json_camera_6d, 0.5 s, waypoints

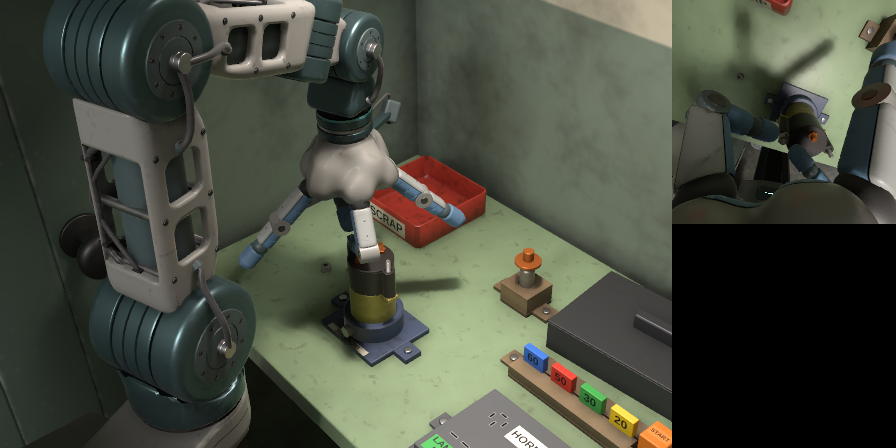R 21 29 1087, 7 81 59, 23 56 -80, 22, tips 0 -21 127, 124 0 138, 0 20 127, -124 0 138. Camera 767, -7 -81 -59
{"arm": {"position": [0.021, 0.029, 1.087], "rotation": [0.971, -0.189, 0.144, 0.227, 0.560, -0.797], "gripper": 0.022, "thumb": [0.000, -0.021, 0.127], "index": [0.124, 0.000, 0.138], "middle": [0.000, 0.020, 0.127], "ring": [-0.124, 0.000, 0.138]}}

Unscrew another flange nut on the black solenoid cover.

{"arm": {"position": [0.021, 0.029, 1.087], "rotation": [0.970, -0.193, 0.148, 0.232, 0.559, -0.796], "gripper": 0.007, "thumb": [0.000, -0.012, 0.128], "index": [0.124, 0.000, 0.138], "middle": [0.000, 0.012, 0.127], "ring": [-0.124, 0.000, 0.138]}}
